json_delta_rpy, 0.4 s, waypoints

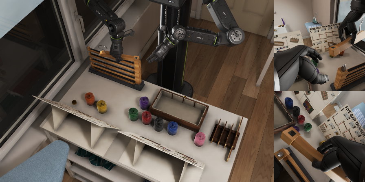R 486 -85 306, -38 -11 -92, 89 23 -39, 17, tips 13 23 104, 19 53 105, 6 53 106, -8 35 48, -18 34 43. L 416 69 310, -1 -57 -82, -100 0 1, 43, tips 12 -11 105, 20 -67 106, 5 -67 105, -8 -33 55, -18 -33 50. Base. Camera 1435 551 1463, -53 -30 -79, -46 89 -4

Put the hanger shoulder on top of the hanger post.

{"right": {"position": {"x": -52.2, "y": -15.2, "z": 16.7}, "rotation": {"roll": 5.4, "pitch": -13.2, "yaw": -12.4}, "grip": 0.02, "thumb": {"thumb_x": 1.8, "thumb_y": 20.4, "thumb_z": -6.9}, "index": {"index_x": -1.3, "index_y": -10.0, "index_z": -3.2}, "middle": {"middle_x": -1.0, "middle_y": -11.9, "middle_z": -5.1}, "ring": {"ring_x": 0.0, "ring_y": 0.1, "ring_z": -0.3}, "little": {"little_x": 0.3, "little_y": 0.0, "little_z": 0.0}}, "left": {"position": {"x": -0.3, "y": -0.6, "z": 0.3}, "rotation": {"roll": 0.0, "pitch": -0.1, "yaw": 0.0}, "thumb": {"thumb_x": 0.1, "thumb_y": 0.5, "thumb_z": 0.0}, "index": {"index_x": 0.0, "index_y": -0.1, "index_z": 0.0}, "ring": {"ring_x": 0.0, "ring_y": 0.0, "ring_z": 0.4}, "little": {"little_x": 0.1, "little_y": 0.0, "little_z": 0.1}}, "base": {"forward": -0.2, "left": -0.2, "turn_left": 0.0}}
